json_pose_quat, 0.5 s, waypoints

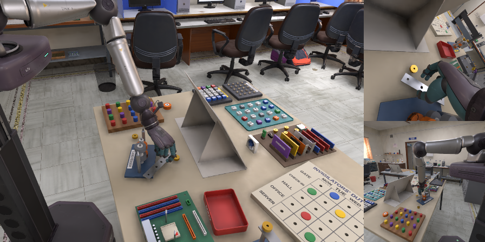R 548 40 38, -8 -6 -100, 87 -49 -4, 36, tips 15 21 125, 24 72 125, 6 72 125, -10 40 66, -21 39 60. Camera 604 -729 749, 1 82 -57, 100 1 4
{"arm": {"position": [0.548, 0.040, 0.038], "rotation": [0.004, 0.861, 0.505, -0.050], "gripper": 0.036, "thumb": [0.015, 0.021, 0.125], "index": [0.024, 0.072, 0.125], "middle": [0.006, 0.072, 0.125], "ring": [-0.010, 0.040, 0.066], "little": [-0.021, 0.039, 0.060]}}

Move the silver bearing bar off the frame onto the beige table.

{"arm": {"position": [0.548, 0.041, 0.019], "rotation": [-0.023, 0.860, 0.506, -0.054], "index": [0.025, 0.072, 0.125], "middle": [0.006, 0.073, 0.125]}}
